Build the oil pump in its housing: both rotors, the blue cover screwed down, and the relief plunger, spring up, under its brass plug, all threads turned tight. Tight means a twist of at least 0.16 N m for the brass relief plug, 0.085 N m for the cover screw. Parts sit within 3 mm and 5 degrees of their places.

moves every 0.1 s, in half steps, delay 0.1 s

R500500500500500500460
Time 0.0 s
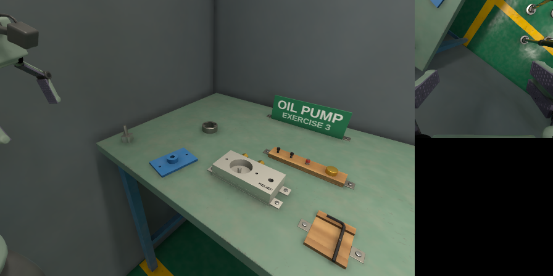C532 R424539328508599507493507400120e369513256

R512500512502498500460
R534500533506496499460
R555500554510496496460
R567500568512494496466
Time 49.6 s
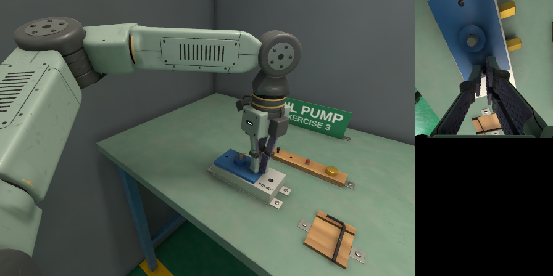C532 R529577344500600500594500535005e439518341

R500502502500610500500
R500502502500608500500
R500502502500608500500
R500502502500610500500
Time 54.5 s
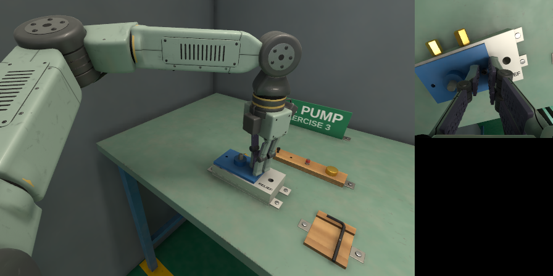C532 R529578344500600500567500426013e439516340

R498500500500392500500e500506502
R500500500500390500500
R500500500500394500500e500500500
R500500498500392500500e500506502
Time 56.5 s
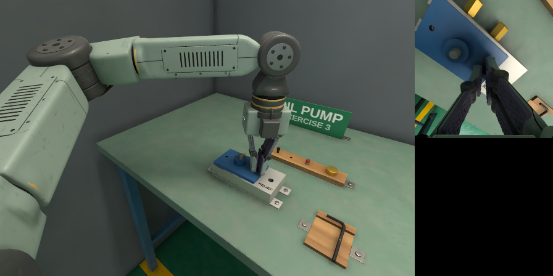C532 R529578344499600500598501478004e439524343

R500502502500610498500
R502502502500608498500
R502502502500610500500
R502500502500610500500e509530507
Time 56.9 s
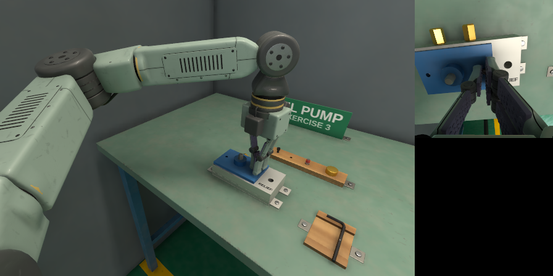C532 R529578344500600500552500414004e440528344

R502502502500612500500
R502502500500610500500e500500500
R502502500500608500500e502486498
R502502500500608500500
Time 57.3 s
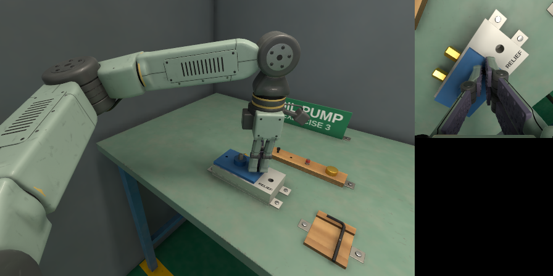C532 R530578344500600500472500404004e440530344

R502502500500608500500
R502502500500612500500e504506501
R502502500500610500500e502486498
R502502500500610500500
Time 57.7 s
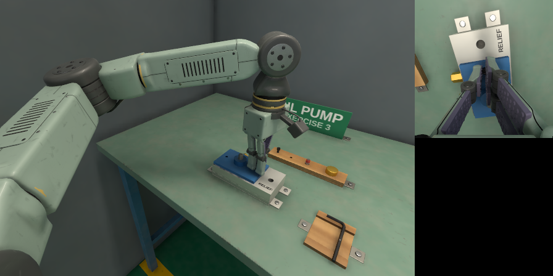C532 R530578344500600500411500454004e440530344

R502502500500610500500
R500502498500610500500
R500502498500608500500e500488498
R500502498500610502500
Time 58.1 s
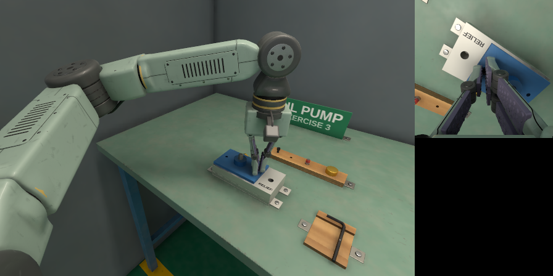C532 R530578344500600500406500533004e440531344

R500502500500610500500
R500502500500608500500
R500502500500600500500
R500500500500584500510
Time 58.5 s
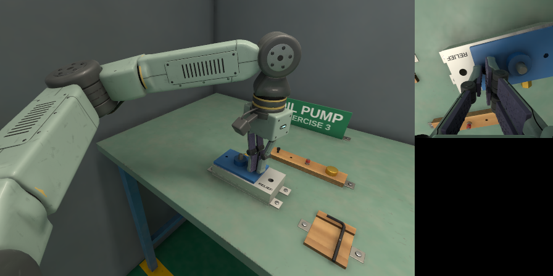C532 R530578343500600500457500590004e441533345

R500500500500552500507
R500500500500520500500
R500502500
hold
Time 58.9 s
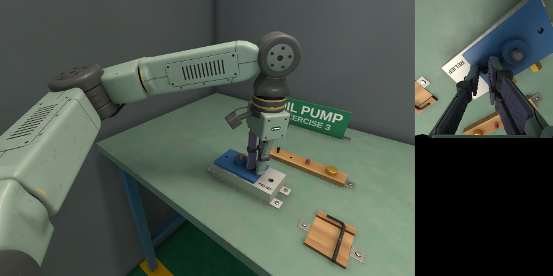C532 R530578343500600500480500598013e441534345

hold
R500500500500466500500
R500500500500432500500
R500500502500412500500
R500500502500400500500
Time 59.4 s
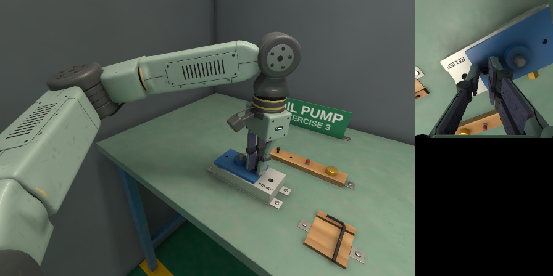C532 R530578343500600500449500586013e441532345

R500500502500392500500
R500500500500392500500
R502500500500392500500
R500500500500390500500
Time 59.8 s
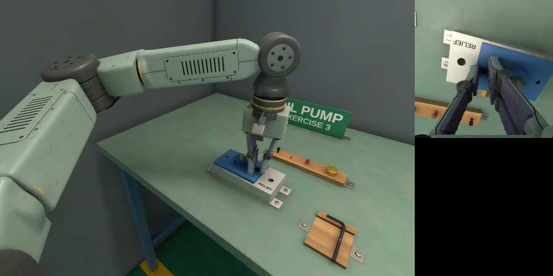C532 R530578344500600500403500525013e440528344

R500500502502392500500
R498500502500392500500
R500500502500392500500
R500498500500394500500
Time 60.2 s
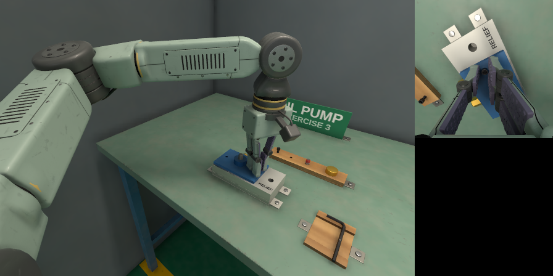C532 R530578344500600500415500447013e440522342

R500498500500392500500
R498500500500390500500
R498500500502390498500
R498500500502390500500e497486494
